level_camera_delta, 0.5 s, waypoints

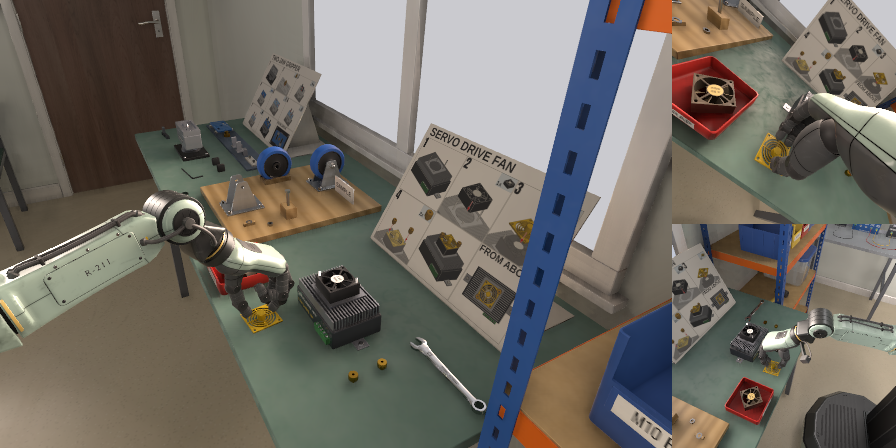R -141 556 663, 0 100 0, 84 0 54, 29, tips 19 31 149, 31 80 150, 8 79 150, -13 48 79. Camera 592, 0 50 86, 100 0 0

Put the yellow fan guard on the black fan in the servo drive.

R500514500500500500494t500504500i500497500m500498500r500500500
